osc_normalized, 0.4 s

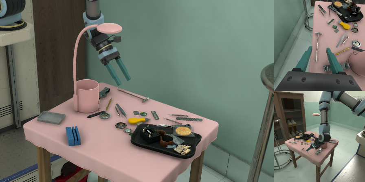R 449 -513 63, 11 -66 -75, -99 -16 -1, 51. Camera -632 -1683 825, 63 63 -45, 72 -69 4

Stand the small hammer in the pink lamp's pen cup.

[0.060, -0.056, -0.236, 0.001, 0.002, 0.011, 0.50]
